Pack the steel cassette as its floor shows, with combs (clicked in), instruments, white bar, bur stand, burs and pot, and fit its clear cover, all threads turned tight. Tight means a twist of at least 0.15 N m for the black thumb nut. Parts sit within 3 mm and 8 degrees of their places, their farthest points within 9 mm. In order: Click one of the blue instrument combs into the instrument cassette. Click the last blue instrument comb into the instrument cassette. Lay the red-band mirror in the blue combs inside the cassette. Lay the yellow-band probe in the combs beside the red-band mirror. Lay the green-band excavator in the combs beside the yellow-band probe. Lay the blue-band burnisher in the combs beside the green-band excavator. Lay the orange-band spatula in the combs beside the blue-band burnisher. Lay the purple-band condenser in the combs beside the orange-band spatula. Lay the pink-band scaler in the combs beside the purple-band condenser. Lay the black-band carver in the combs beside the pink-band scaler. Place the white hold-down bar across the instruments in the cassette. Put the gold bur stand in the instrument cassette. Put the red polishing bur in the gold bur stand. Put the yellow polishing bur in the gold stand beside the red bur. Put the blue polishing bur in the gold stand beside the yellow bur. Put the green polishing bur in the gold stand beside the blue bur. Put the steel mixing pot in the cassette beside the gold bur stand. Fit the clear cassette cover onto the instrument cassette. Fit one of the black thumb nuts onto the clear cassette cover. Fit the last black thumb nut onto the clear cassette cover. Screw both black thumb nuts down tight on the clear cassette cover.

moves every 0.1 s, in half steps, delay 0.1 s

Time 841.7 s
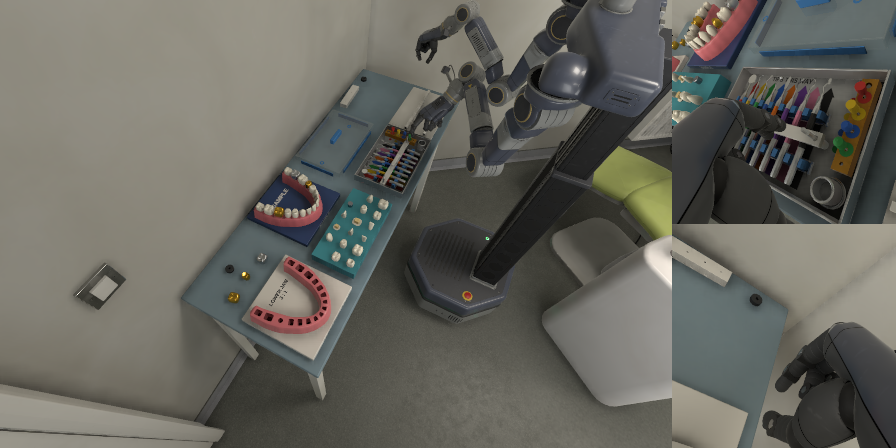C558 R595714584500600500419500558009t514529625i516564626m506544574r490541566l479539559e658708524 L588731501500600500594500534096t515512623i523396625m506394625r490460566l478461560e620708437

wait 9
L487496499500504500500t500485502i500508501m500508500
L470492499500508500500t500482502i500512501m500512500
L445486501500516500500t500484501m500512500
L421482505500524500500t500488500m500512500
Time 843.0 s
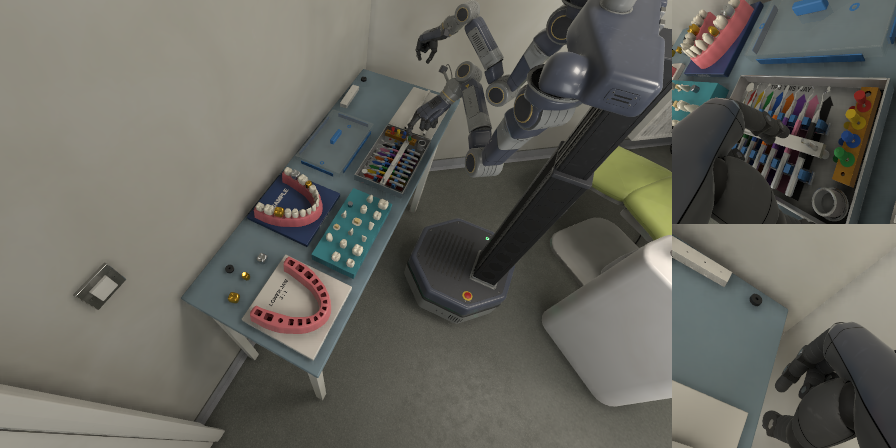C558 R595714584500600500419500558009t514529625i516564626m506544574r490541566l479539559e658708524 L583729501500600500595500530078t515498625i523407627m506404625r490460566l478461560e619708437

L404480504501528502500t499487500i501506499m500512500
L395482506501530502500t499485500i501509499m500512500
L392488505500532500500t500488500i500510500m500512500
L392492505500534500500t500491500i500511500m500512500
